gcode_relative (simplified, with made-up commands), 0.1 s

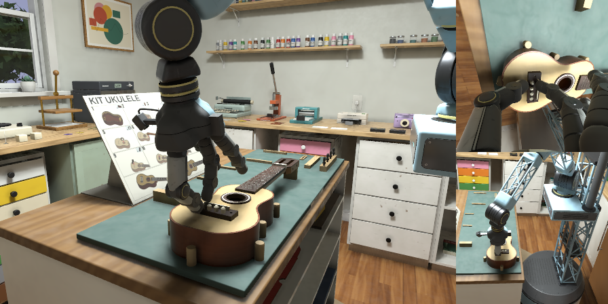R 489 459 109, -3 -25 -97, 1 -97 25, 12, tips 0 -19 176, 30 107 170, 0 16 178, -30 108 170. Base. Camera 197 908 307, 46 -86 -22, -88 -47 1

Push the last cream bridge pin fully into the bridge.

G91 G1 X-0.5 Y-2.3 Z4.6 A0.0 B0.0 C0.0 S15.3
M100 (index) 0.0 0.9 -0.9
M100 (ring) 0.0 1.1 -1.1
